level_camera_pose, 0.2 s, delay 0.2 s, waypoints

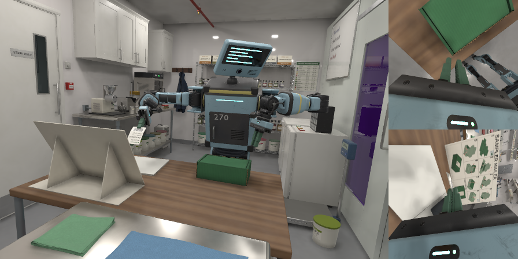R -286 220 1264, -11 53 -84, -12 -85 -52, 0. L 310 255 1140, -25 97 -2, -39 -8 92, 12. Base. Camera 1280, 1 17 99, 100 -4 0
R428555566489553416488415448000 L578564535475597498461492592012 B500500500

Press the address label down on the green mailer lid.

R453555559491554416489416447000 L570566527467595502489495599012 B501500500
